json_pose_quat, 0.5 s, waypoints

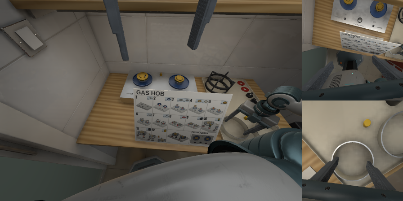R 210 -549 41, 0 0 -100, -91 -42 0, 92. L 309 -95 495, -1 -1 -100, 0 -100 1, 128. Base. Camera 124 -23 587, 58 -16 -80, -27 -96 0
{"right": {"position": [0.210, -0.549, 0.041], "rotation": [0.003, 0.842, -0.540, 0.000], "gripper": 0.092}, "left": {"position": [0.309, -0.095, 0.495], "rotation": [0.003, 1.000, 0.000, -0.003], "gripper": 0.128}, "base": [0.000, 0.000, 0.000]}

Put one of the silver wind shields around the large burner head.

{"right": {"position": [0.210, -0.549, 0.028], "rotation": [0.002, 0.842, -0.540, 0.000], "gripper": 0.112}}
